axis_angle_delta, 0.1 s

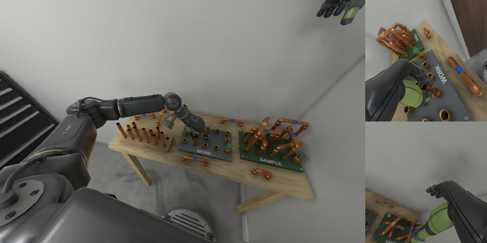R 552 -181 522, 0 0 -100, 100 -4 0, 96, tips 15 -12 123, 21 106 124, 4 106 125, -13 107 122, -28 104 102. L 445 77 65, -1 -4 -100, -7 100 -4, 7, tips 15 -35 124, 24 -56 126, 6 -57 125, -10 -43 55, -22 -42 50. Base. Camera 99 26 560, 64 22 -74, 32 -95 0

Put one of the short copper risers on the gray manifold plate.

right position: 0.0 0.0 0.0
left position: 0.0 0.0 -0.6; gripper: 0.0; thumb: 0.2 -1.6 -0.6; index: -0.2 0.9 -0.4; middle: -0.1 0.8 -0.4; ring: 0.0 0.0 0.0; little: 0.1 0.1 0.0
base: 0.0 0.0 0.0
